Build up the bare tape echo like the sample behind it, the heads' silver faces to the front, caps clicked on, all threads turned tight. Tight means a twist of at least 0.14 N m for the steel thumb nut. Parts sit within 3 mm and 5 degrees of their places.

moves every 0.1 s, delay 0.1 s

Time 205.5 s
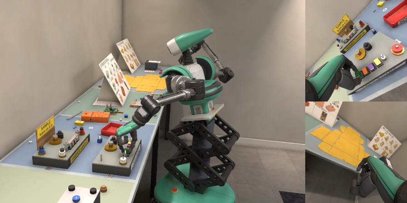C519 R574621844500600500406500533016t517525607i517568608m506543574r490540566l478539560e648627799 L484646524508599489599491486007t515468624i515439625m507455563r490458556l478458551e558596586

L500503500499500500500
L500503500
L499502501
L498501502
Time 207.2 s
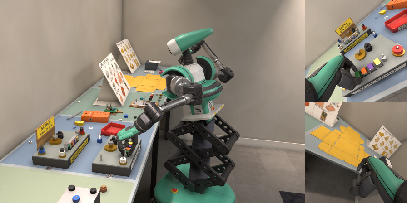C519 R574621844500600500406500533016t517525607i517568608m506543574r490540566l478539560e648627799 L484649524499600501599501485007t515469624i515439625m507455563r490458556l478458551e555601584

Lt500501500i500499500
Lt500502500i500499500
Lt500502500i500499500
L500499500t500502500i500498500
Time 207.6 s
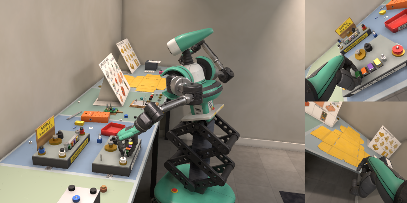C519 R574621844500600500406500533016t517525607i517568608m506543574r490540566l478539560e648627799 L484648524499600501599501485010t515471624i515437625m507455563r490458556l478458551e556601584

L500493500t500504500i499495500m500500502r500501501l500501501
L500486500t500504500m500501505r500503503l500500503
L501481500i500497500m500501504r500502506l500501503
L501482500t500501500m500501507l501502506
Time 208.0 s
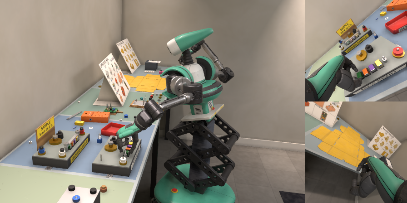C519 R574621844500600500406500533016t517525607i517568608m506543574r490540566l478539560e648627799 L484645524499600501599501485015t515474624i515432625m507456566r490460558l478459553e555600584

L500488500
Lm500500505r500500502l500500503
L500499500r500500502l500500502
Lm500500502
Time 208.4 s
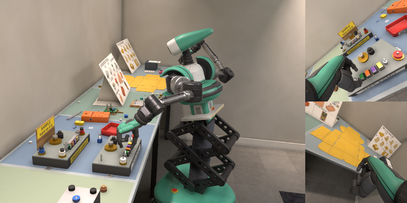C519 R574621844500600500406500533016t517525607i517568608m506543574r490540566l478539560e648627799 L484641524499600501599501485016t515475624i515432626m507457572r490460563l478460558e555598585

Lr500500502
Lt500501500i499498500
Lt500509502i499489502
Lt500522502i499476501
Lt500530500i500471499r500500501
Lt501529497i501474496l501500501
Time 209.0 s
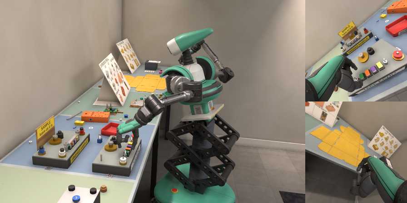C519 R574621844500600500406500533016t517525607i517568608m506543574r490540566l478539560e648627799 L484641524499600501599501485030t515483626i514421627m507457574r490460565l478461559e555598585

hold
hold
Lt500503499
Li500499500
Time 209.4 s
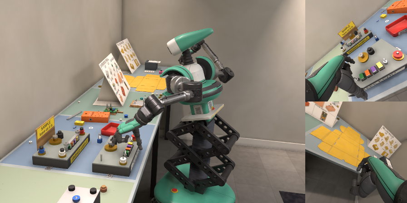C519 R574621844500600500406500533016t517525607i517568608m506543574r490540566l478539560e648627799 L484641524499600501599501485070t515511623i515395624m507457574r490460566l479461560e555598584

hold
hold
hold
L497493503t500490501i500511502
L494486507t500485501i500517500
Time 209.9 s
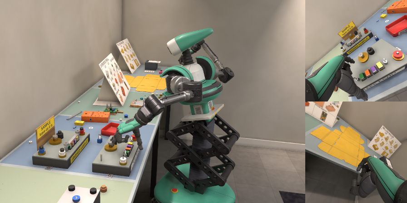C519 R574621844500600500406500533016t517525607i517568608m506543574r490540566l478539560e648627799 L484641524499600501599501485072t515512623i515394624m507457574r490460566l479461560e555598584

L489484515t500485499i500517497
L484487523500501500500t500488494i500513490e509487505
L477492533t500488487i501512484
L471495541500502500500t500489485i501510487
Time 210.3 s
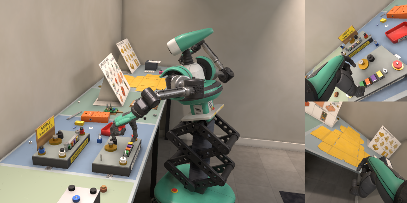C519 R574621844500600501406500533016t517525607i517568608m506543574r490540566l478539560e648627799 L479636531500600501599501485042t516493621i515416618m507457574r490460566l479461560e557594586

L465498549500502500500t500491488i501510492
L461499554500502500500t501489493i501509498
L459500558500502500500t501490497i500506499e497486504
L458499559500503500500t501495499i501505500e491484503
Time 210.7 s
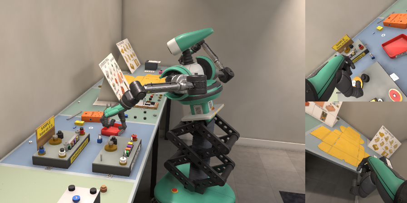C519 R574621844500600501406500533016t517525607i517568608m506543574r490540566l478539560e648627799 L465635551500600501598500482022t516480607i517429608m507457574r490460566l479461560e560590587

L458500560500504500500t501494500i501504500e485485501
L457499560500504501500t500503500i501503499e481486500
L457500560500503501500t500494498i501510496m500500498r500499498l500500498
L457500560500503501500t500499500i500501500m499500501r500499500l500501500
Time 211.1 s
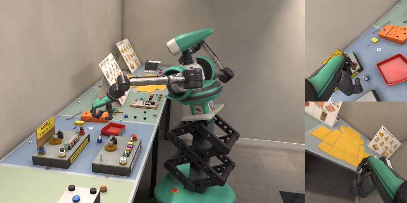C519 R574621844500600501406500533016t517525607i517568608m506543574r490540566l478539560e648627799 L449635575500600500597500478016t517476606i518434607m507457574r490460566l479461560e554584588

L457500560501503500500t500497500r500500501l500501500
L458500559501503500500t501499500i500499501m500500501r500500501l500500501
L458500559500503501500t500499500i499498501
L458500560500503501500e456494505
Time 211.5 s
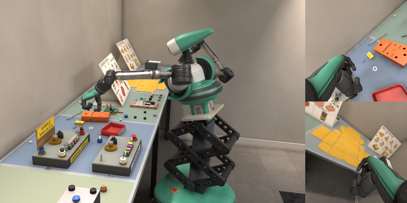C519 R574621844500600501406500533016t517525607i517568608m506543574r490540566l478539560e648627799 L433635600501600500597499474011t517472606i518436607m506457574r490460566l479461560e541579589

L458500560500503501500e452498507
L458502560500503500500i500499500e451505507
L458505559500503501500e448513508
L460509555500503501500e449521509
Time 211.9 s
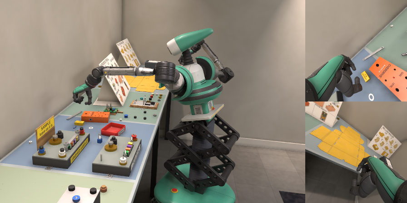C519 R574621844500600501406500533016t517525607i517568608m506543574r490540566l478539560e648627799 L417636624501600500595499470012t517472606i517434608m507457574r490460566l479461560e522579591

L466514546e456525509
L473518537500502500500e463526509
L478521530
L481527525500501501500
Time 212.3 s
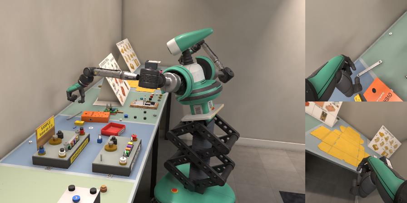C519 R574621844500600501406500533016t517525607i517568608m506543574r490540566l478539560e648627799 L405642642501600500594499467012t517472606i517434608m507457574r490459566l478461560e504588596

L485532520
L490530513500501501500
L494523506
L498513501
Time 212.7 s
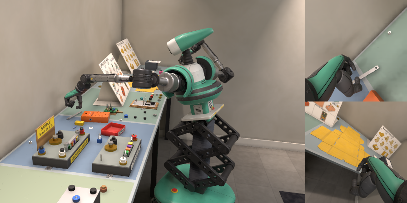C519 R574621844500600500406500533016t517525607i517568608m506543574r490540566l478539560e648627799 L400654649501600500594499466012t517472606i517434608m507457574r490459566l478461560e496590601

L500507500
hold
L500501500
hold
